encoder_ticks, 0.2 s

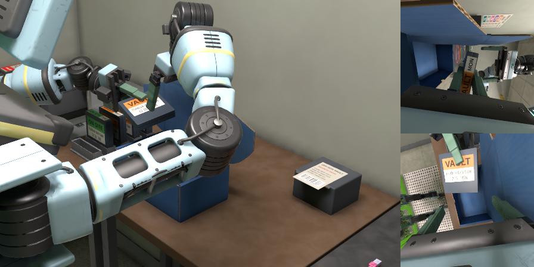R joints 119 10 -60 74 -88 102 -26, 549 10 254, 0 34 -94, 100 2 1, 110. L joints 85 54 -54 102 -42 42 14, 551 131 207, 21 -97 -13, -20 -17 96, 21. Torso joints 396. Base. Camera -198 -926 733, 60 67 -43, 75 -66 2
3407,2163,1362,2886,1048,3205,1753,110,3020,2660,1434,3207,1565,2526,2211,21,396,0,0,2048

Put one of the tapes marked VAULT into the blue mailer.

3407,2163,1362,2887,1048,3205,1753,110,3002,2646,1407,3260,1550,2389,2287,0,397,0,0,2048
